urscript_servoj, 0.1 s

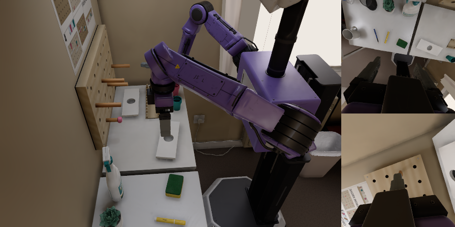R joints 135 34 -22 113 -45 87 73, 553 -529 962, 94 -34 -4, 3 17 -98, 0. L joints 151 37 54 94 -6 -117 83, 458 185 1188, 0 0 -100, 0 -100 0, 94. Torso joints 724. Base. Camera 467 749 1723, -4 -74 -67, -100 7 -2
servoj([2.3628, 0.5905, -0.3846, 1.9738, -0.7929, 1.5229, 1.2797]) # right
rq_move(255) # right
servoj([2.6353, 0.6412, 0.9439, 1.6468, -0.0989, -2.0340, 1.4496]) # left
rq_move(0) # left
set_torso([0.724])
set_base([0.000, 0.000, 0.0000])

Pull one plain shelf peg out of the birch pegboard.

servoj([2.3405, 0.5934, -0.3559, 1.9220, -0.7831, 1.4763, 1.3011]) # right
set_base([0.000, 0.000, 0.0001])
